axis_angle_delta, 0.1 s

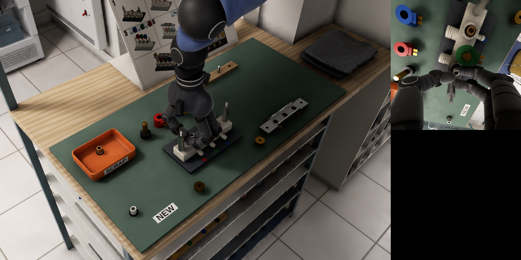R 727 32 65, -3 -1 -100, -99 -17 3, 2, tips 0 -14 159, 15 14 161, -15 7 158. Base. Camera 297 534 785, 44 -54 -72, -75 -66 4

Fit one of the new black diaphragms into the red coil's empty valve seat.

position: 0.0 0.0 -0.7; gripper: 0.0; thumb: 0.0 0.5 -0.3; index: 0.0 -0.5 -0.3; middle: 0.0 0.0 0.0
base: 0.0 0.0 0.0
